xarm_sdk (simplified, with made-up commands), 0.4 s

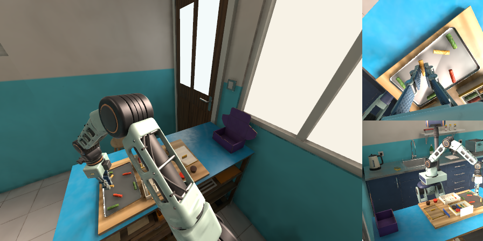R 511 243 73, -1 0 -100, 92 -39 -1, 13. Base. Camera -1 91 687, 75 -42 -51, -49 -87 0
arm.set_servo_cartesian([510.5, 242.7, 73.4, -179.5, 0.0, 67.3])
arm.set_gripper_position(79)
base.move(0.0, 0.0, 0.0)

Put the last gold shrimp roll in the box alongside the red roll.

arm.set_servo_cartesian([497.5, 199.3, 101.6, -179.6, -0.1, 50.9])
base.move(0.0, 0.1, 0.0)
